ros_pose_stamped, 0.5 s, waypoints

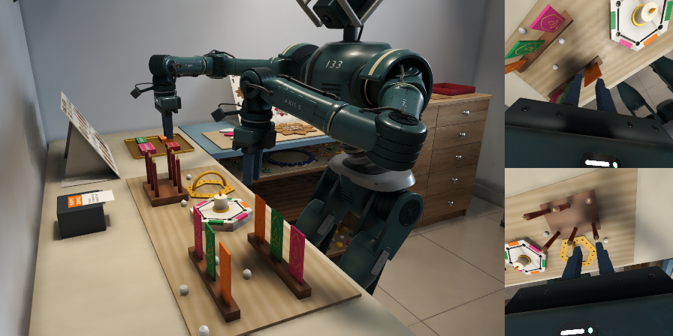R 492 -276 972, -1 0 -100, -1 -100 0, 25. L 413 179 971, 7 -5 -100, -78 -62 -2, 26. Base. Camera 754 944 1294, -39 -86 -34, -91 41 -1
right_pose: {position: {x: 0.4925, y: -0.2758, z: 0.9722}, orientation: {x: 1.000, y: -0.004, z: -0.003, w: 0.001}}
right_gripper: {position: 0.0254}
left_pose: {position: {x: 0.4127, y: 0.1789, z: 0.9707}, orientation: {x: 0.899, y: -0.435, z: 0.041, w: 0.007}}
left_gripper: {position: 0.0256}
base: {forward: 0.0000, left: 0.0000, turn_left: 0.000}

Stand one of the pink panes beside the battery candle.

right_pose: {position: {x: 0.4925, y: -0.2756, z: 0.9725}, orientation: {x: 1.000, y: -0.004, z: -0.003, w: 0.002}}
left_pose: {position: {x: 0.4018, y: 0.3171, z: 0.9898}, orientation: {x: 0.741, y: -0.671, z: 0.004, w: 0.000}}
